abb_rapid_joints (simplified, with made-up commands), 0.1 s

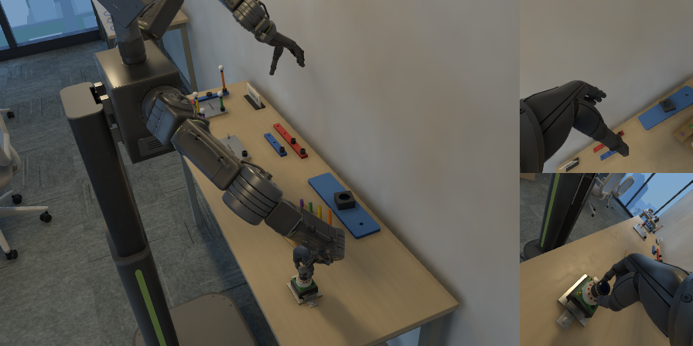R joints 57 79 -109 86 138 -50 -125, 295 -404 75, -1 1 -100, -12 99 1, 11, tips 9 23 104, 16 55 105, 5 38 58, -8 35 52, -18 34 47. L joints 135 16 -114 110 90 -67 93, 474 -16 482, 0 0 -100, -100 0 0, 81, tips 13 10 103, 18 -89 104, 3 -90 105, -11 -90 102, -24 -88 86. Torso joints 877. Base. Camera -116 -1227 1079, 29 76 -58, 90 -42 -9
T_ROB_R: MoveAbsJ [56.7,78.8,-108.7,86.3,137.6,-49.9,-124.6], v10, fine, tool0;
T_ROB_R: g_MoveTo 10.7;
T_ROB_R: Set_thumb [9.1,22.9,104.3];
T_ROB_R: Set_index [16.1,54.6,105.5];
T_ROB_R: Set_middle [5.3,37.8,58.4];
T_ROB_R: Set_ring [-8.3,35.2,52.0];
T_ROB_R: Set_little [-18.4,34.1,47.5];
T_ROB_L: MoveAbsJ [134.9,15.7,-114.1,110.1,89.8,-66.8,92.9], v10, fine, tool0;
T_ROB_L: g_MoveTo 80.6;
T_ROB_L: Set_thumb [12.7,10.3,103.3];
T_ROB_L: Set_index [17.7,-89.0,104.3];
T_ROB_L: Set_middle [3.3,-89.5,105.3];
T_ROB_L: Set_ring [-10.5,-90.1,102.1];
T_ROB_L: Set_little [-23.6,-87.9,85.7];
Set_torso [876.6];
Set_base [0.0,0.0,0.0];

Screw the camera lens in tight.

T_ROB_R: g_MoveTo 0.3;
T_ROB_R: Set_thumb [12.1,21.9,104.3];
T_ROB_R: Set_index [12.1,54.7,105.5];
T_ROB_R: Set_middle [5.3,37.7,58.5];
T_ROB_R: Set_little [-18.2,34.1,47.6];
Set_base [0.0,0.1,0.0];
